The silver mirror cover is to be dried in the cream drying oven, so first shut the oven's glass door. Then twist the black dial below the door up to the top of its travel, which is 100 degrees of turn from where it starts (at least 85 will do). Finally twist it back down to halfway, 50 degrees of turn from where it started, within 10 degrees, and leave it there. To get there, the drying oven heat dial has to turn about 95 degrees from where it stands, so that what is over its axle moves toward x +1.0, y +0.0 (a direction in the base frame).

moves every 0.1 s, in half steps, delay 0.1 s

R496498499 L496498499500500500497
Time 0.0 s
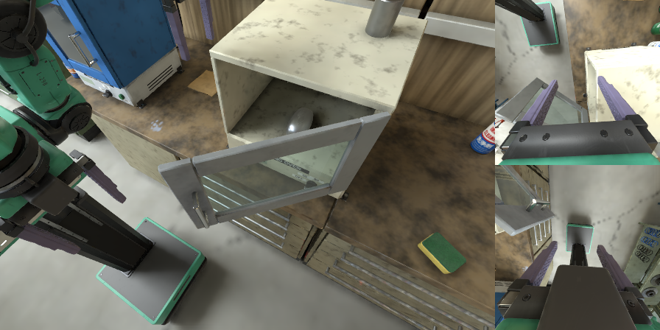C556 R439588283500600500450500413080e375545249 L469576380500600500550500587080e410536339

L500498490498502500500
L505496475497506497490
L514492454495510495500
L520490433493514494490
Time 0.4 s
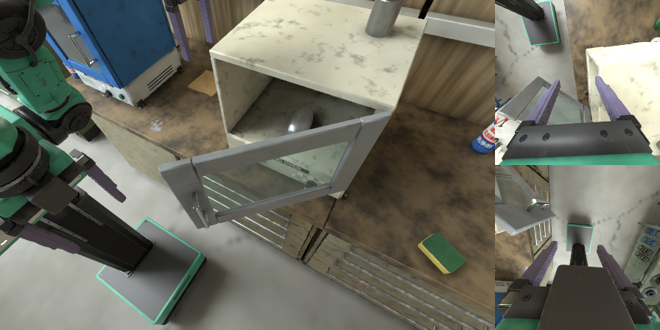C556 R439588283500600500450500413080e375545249 L471576375501600498554501584070e410536338

L531488413491520494500
L537486402491524494489e503506486
L540486398491526492500e506506489
L541486396490528492488e511508488
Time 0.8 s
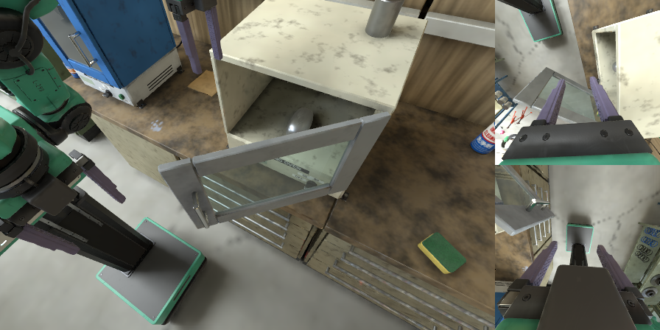C556 R439588283500600500450500413080e375545249 L478574358504600493565503576049e411537335

L541492396491528492500e519512488
L543496397495528493487e523518489
L542504399500530492500
L540512398502530492486
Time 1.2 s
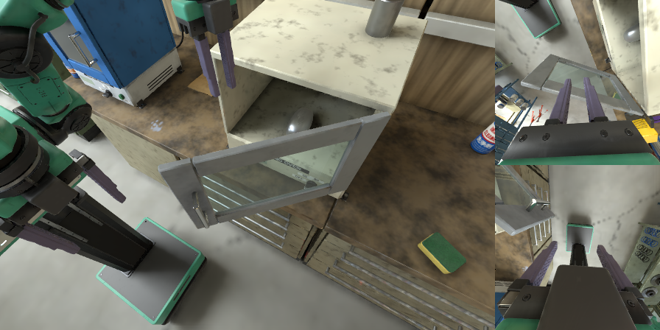C556 R439588283500600500450500413080e375545249 L489573334507599488581501558024e416541331

L538524400505530495500
L535536405509530496490
L531548413513530497500
L527560420516532499500
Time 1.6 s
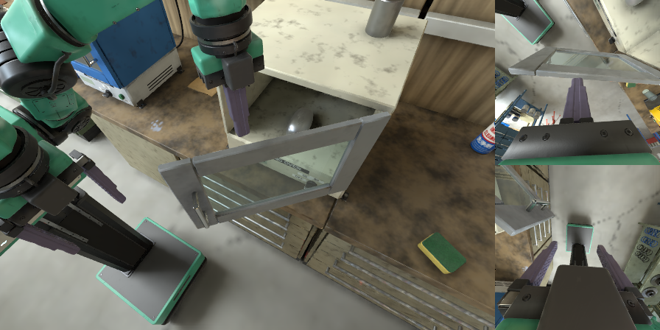C556 R439588283500600500450500413080e375545250 L497581314507600493592496539000e423548327

L518566436518532502500
L508564455518530504500
L498550479516528503500
L491532506513526505500
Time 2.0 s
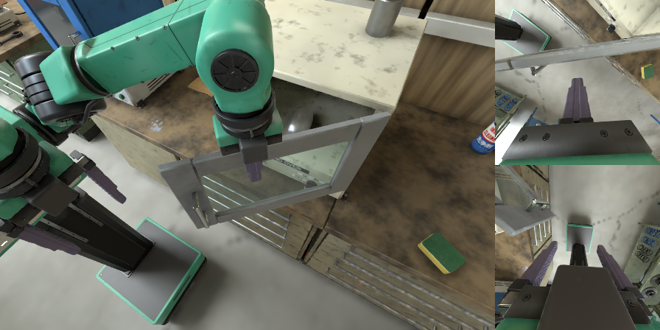C556 R440588283500600500450500413080e375545249 L500594304504600506598495517000e429557323

L481516531515522507500
L475506550518518510500
L474500564524518513500e503496507
R498500500 L477498571525520516500e506496509
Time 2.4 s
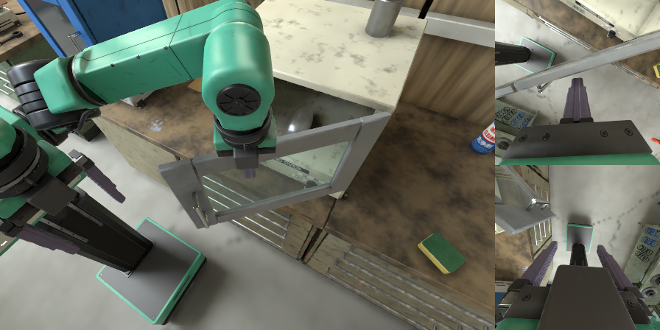C556 R439588283500600500450500413080e375545250 L496596313498598519600502502000e427556321

L482498574525522518500e507502506
L484498576527522518500
L487498579527522516500
L492498578527522516500
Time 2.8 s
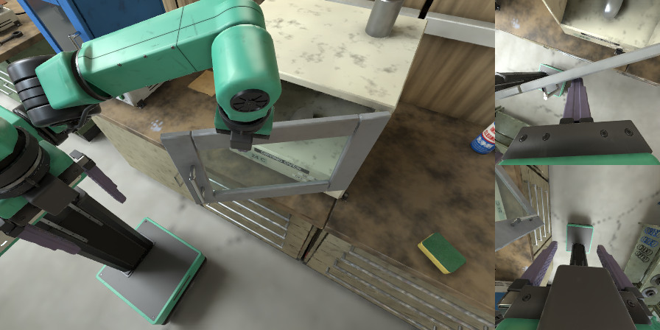C556 R439588283500600500450500413080e375545249 L493596327491593535598514489000e427556322

L496498577525522516500
L502498576525524516500
L506498575525524516500
L509498573525522516500
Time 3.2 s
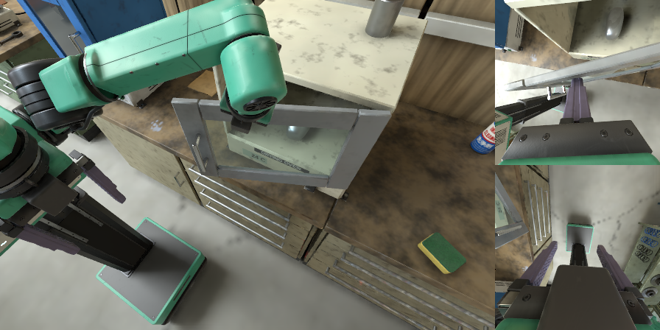C556 R439588283500600500450500413080e375545249 L494596345488582555592531474000e428557321

L512498568524522513500e513506507
L515498563522522513500e511508506
L515498554520520510500e511508504
L515498546516516510500e512512503
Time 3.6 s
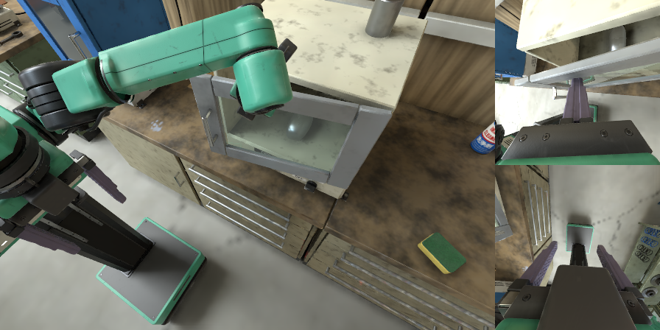C556 R439588283500600500450500413080e375545249 L498596359490571569583544467000e430558322

L512498537514514509500e512512503
L512498531513512507500
L509498524509510504500
L506496518507508504500
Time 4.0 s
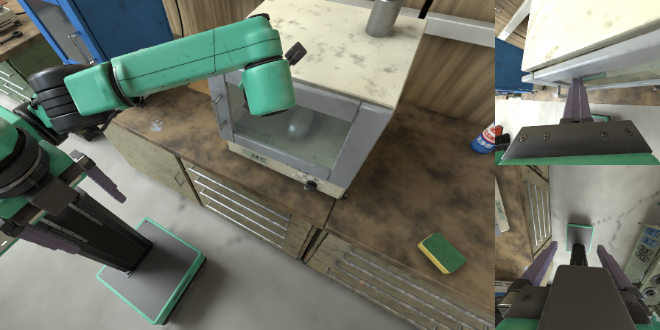C556 R439588283500600500450500413080e375545249 L501596365492565576578551464000e431560322

L498500502503504505500
L487506483499502506500
L486522470497502512500
L491544465501504516500
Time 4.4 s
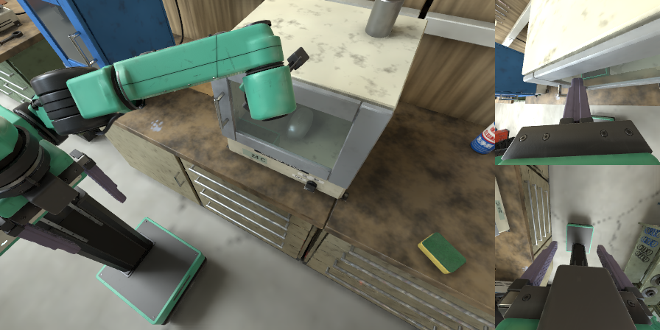C556 R439588283500600500450500413080e375545249 L500597365491564577574555463000e432561322

L504566470504510521500
L517580477510518522510
L526578485514522521507
L529566488519526518509
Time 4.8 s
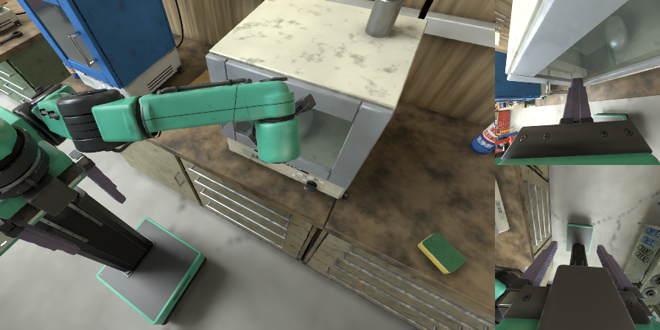C556 R439588283500600500450500413080e375545249 L504614359489556582559570459000e437572320

L529550490519528516500
L529540490519530514509
L529530488518530512500
L530524486518532510505
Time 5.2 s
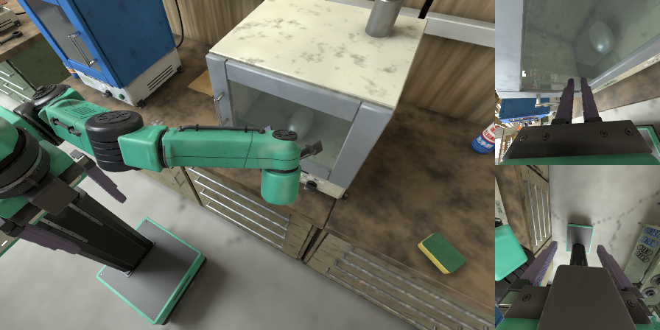C556 R439588283500600500450500413080e375545249 L511624356502543590541582460013e439582318

L530520484518532510500
L530514482518532510504
L531510478518532510500
L530508476518532512505e497518493
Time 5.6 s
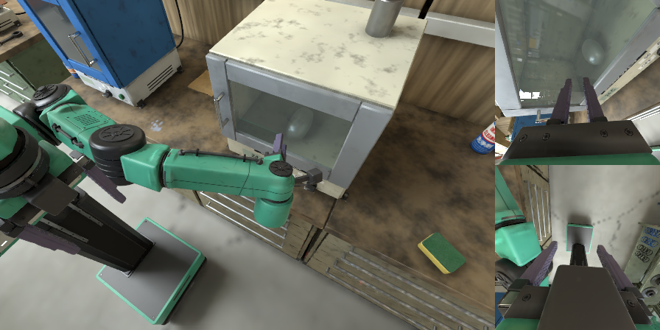C556 R439588283500600500450500413080e375545249 L518628352520532593525590464022e438588315

L530506476518532512500
L533504472516532510506
L535504471516532512500
L535504469516532512500
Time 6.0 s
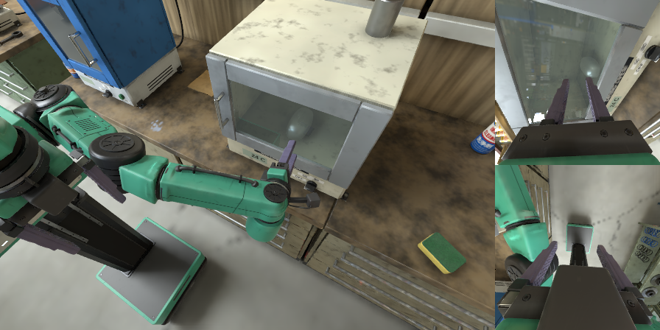C556 R439588283500600500450500413080e375545250 L525629347537524590511595470033e436590313

L536504467514532511500
L536504465512532513500
L531506470510528512500
L523506478508522510500
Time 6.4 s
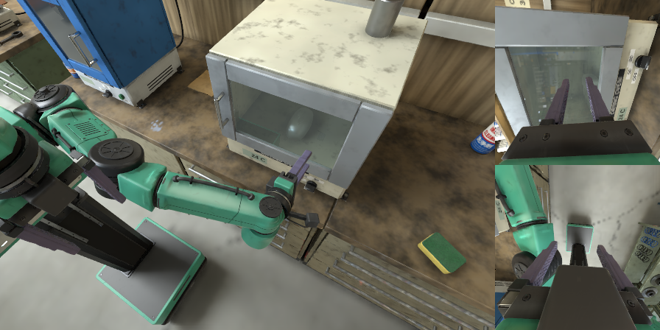C556 R439588283500600500450500413080e375545250 L534631339556519581495598480033e435592311

L513504486505514507500
hold
L498498500500504502500
hold
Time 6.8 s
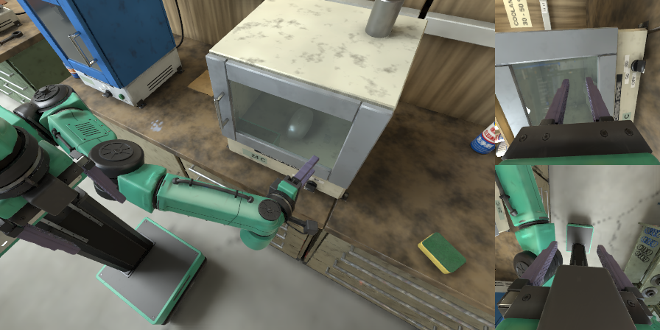C556 R439588283500600500450500413080e375545250 L537632338561520577490598483033e435592311

L496496499
hold
hold
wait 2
L493494503
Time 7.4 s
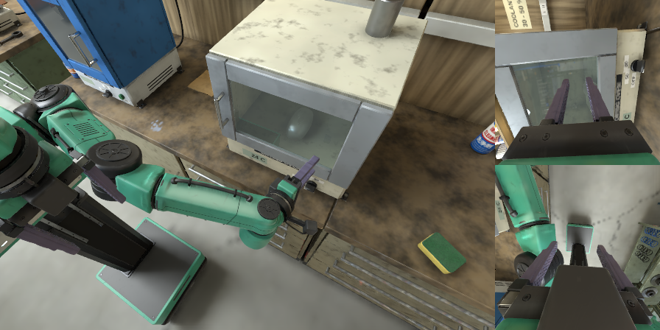C556 R439588283500600500450500413080e375545250 L537632337561520577489598483033e434592311

L491494502
hold
hold
hold
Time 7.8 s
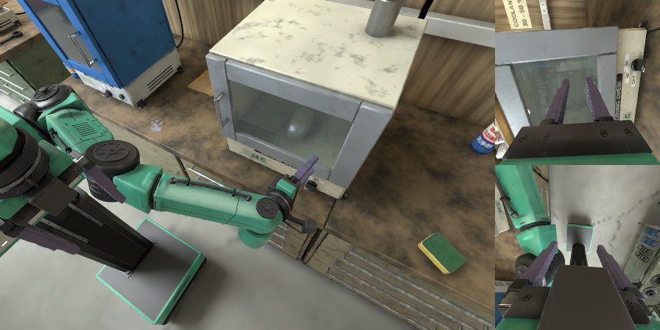C556 R439588283500600500450500413080e375545250 L536631338561520577489598483033e434591310

hold
R496504499 L496504501
R496516499e502516498 L496514501e507518508
R496528499e502532500 L496526501e507532508
R498538502e503544503 L498536502e505544505
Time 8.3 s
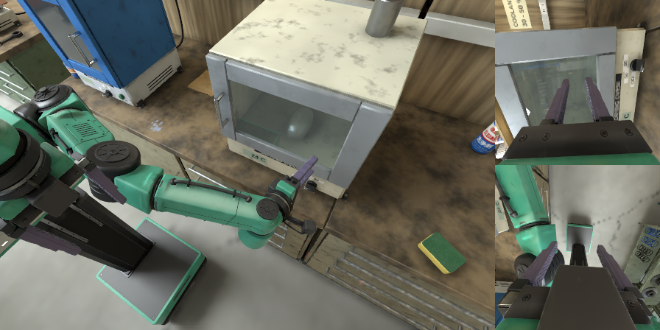C556 R439590283500600500450500413080e375548249 L536634338561520577489598483033e434594310

R498546502e502546498 L498544502e505552505
R498552500e503546497 L498552502e505554505
R498550500e503546497 L496548501e505552505
R496544499e502544498 L496542501e505548505
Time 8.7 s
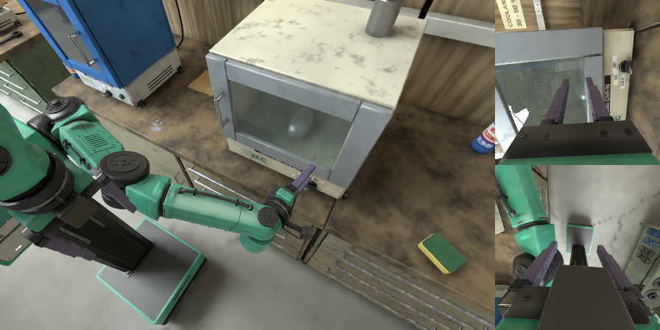C556 R439601283500600500450500413080e375558249 L536645338561520577489598483033e435605311

R496540501e502544498 L496540499e503546505
R496536501e502542500 L496538501e503544503
R496536499e502542502 L496534501e503542503
R496538499e502544502 L496536499e503544503
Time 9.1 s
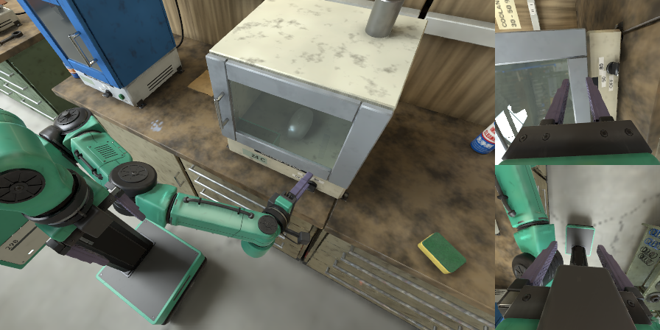C556 R439609283500600500450500413080e375565249 L536653338561520577489598483033e435611311

R498544500e504546499 L496542499e503550505
R498542500e504544499 L496540501e503546505
R498538500e502542500 L496538501e503544505
R496536501e502542502 L496536501e503544503
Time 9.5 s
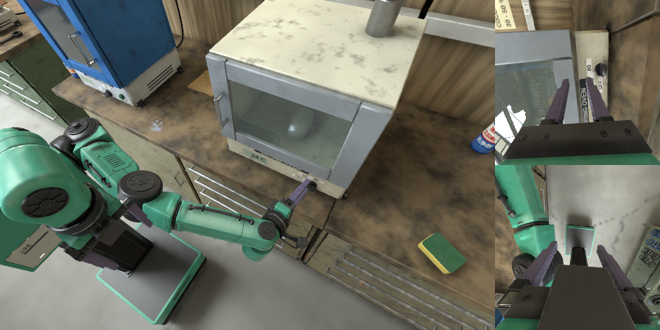C556 R439618283500600500450500413080e375574249 L536661338561520577489598483033e435620311

R496540501e502544500 L496538501e503546503
R498540500e502544500 L498538502e503546505
R498538500e502544500 L498538502e503546505
R498538500e502544500 L496538501e503544503
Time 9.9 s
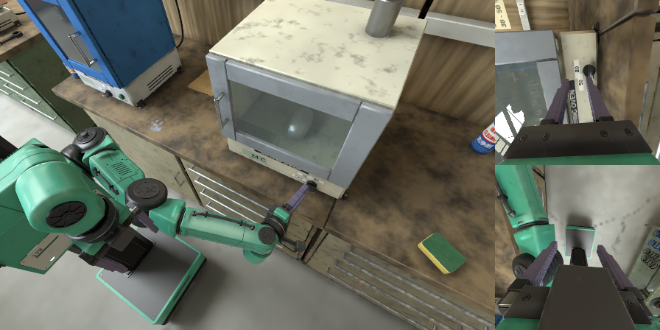C556 R439626283500600500450500413080e375582249 L536670338561520577489598483033e435629311

R498536502e502542502 L496532499e502542502
R496526501e503538505 L496524499e502534502
R496512499e501524504 L496512501e502522502
hold
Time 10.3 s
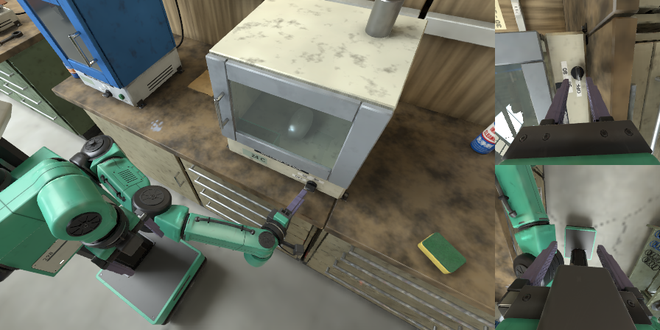C556 R439634283500600500450500413080e375592250 L536678338561520577489598483033e434638310

hold
hold
hold
hold
L504500509
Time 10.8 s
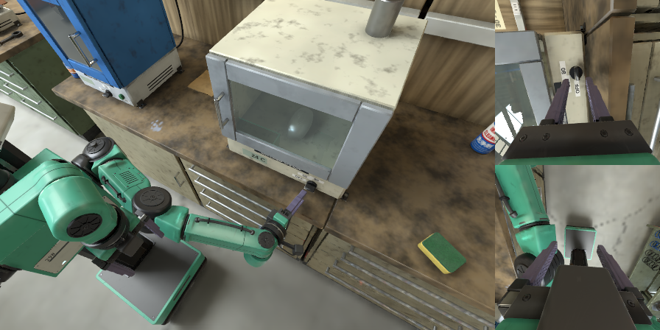C556 R439634283500600500450500413080e375592250 L536678338561520577489598483033e434638310

L512502519498500498497
L520504529
R498500502 L524508532500500500497
L522506529
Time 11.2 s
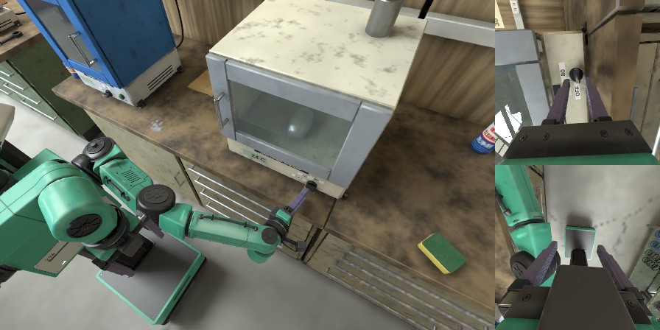C556 R439634283500600500450500413080e375592250 L539679342561520577490598482027e438640315

L517504526500500500496
L509502516
L504498509
L499498504
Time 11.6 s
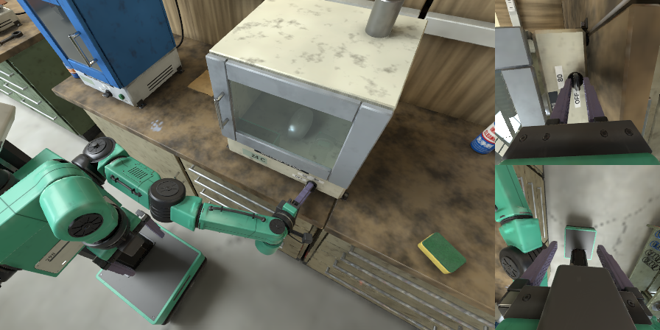C556 R439634283500600500450500413080e375592250 L543680347560520577490598482023e441642319

hold
hold
L498498502500500500477
hold
hold
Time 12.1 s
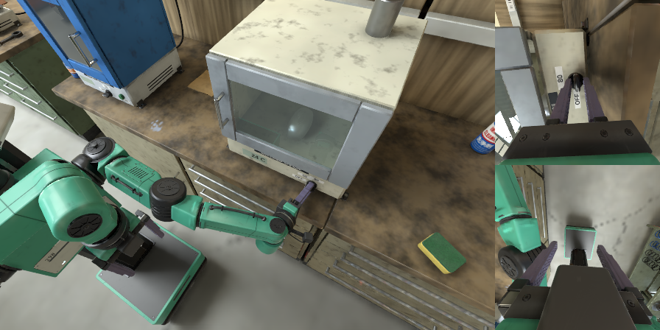C556 R439634283500600500450500413080e375592250 L543680347560520577490598482023e441642320

hold
L497500503502502502500
L497500503511506517500
L497500503525508536500
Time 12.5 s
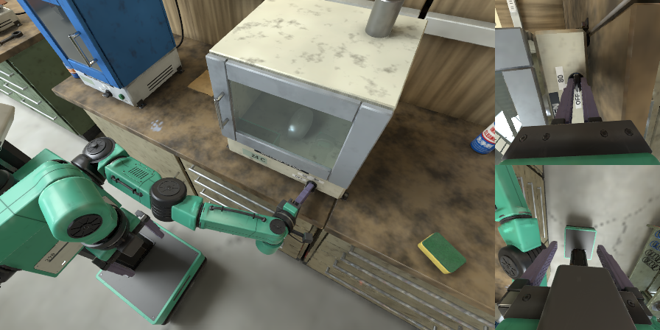C556 R439634283500600500450500413080e375592250 L543680347561519577489598485013e441642319

L497500503536512551500
L497500503544516563500
L497500503550518570500
L497500503554518575500
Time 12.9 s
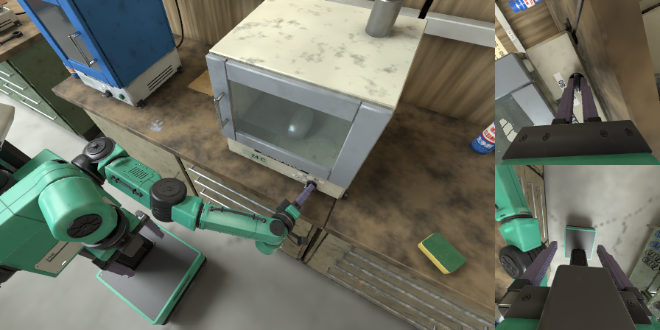C556 R439634283500600500450500413080e375592250 L543680347561518577458590512012e441642319

L497500503555518577500
L497500503556516575500
L497500503554516571500
L497500503552520564500
